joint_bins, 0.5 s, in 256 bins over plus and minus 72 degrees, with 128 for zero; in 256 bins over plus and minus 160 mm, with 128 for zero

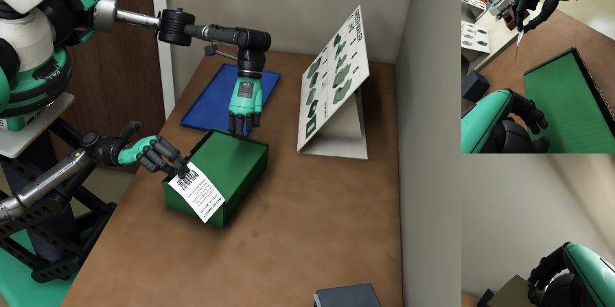R joints 15 34 -36 131 -61 -61 74, 535 -164 963, 89 -18 -43, 42 -10 90, 0, tips 15 38 124, 23 51 125, 6 50 125, -10 43 57, -22 41 52. L joints 82 25 -57 70 87 -86 -45, 591 69 919, -2 10 -99, -10 99 11, 9, tips 15 -35 124, 24 -59 125, 6 -59 126, -10 -40 66, -22 -39 59. Torso joints 199. Base. Camera 875 -875 1656, -24 73 -64, 95 31 0

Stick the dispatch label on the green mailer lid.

144 94 105 104 111 118 120 0 128 128 128 128 128 128 128 128 128 128 128 128 128 128 128 128 128 128 128 128 128 128 25 128 128 128 128 128 128 128 128 128 128 128 128 128 128 128 128 128 128 128
